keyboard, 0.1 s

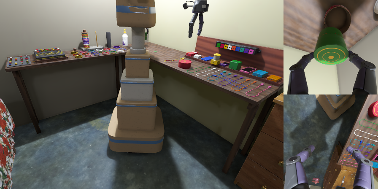R 280 109 855, 0 100 0, 65 0 76, 89, tips 0 -53 146, 0 53 146. L 26 255 1960, 15 92 36, -92 -1 39, 84, tips 0 52 146, 0 -49 146. Base. Camera 1142, 1 49 87, 100 -3 0

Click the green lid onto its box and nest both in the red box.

L> a10 s8 x15
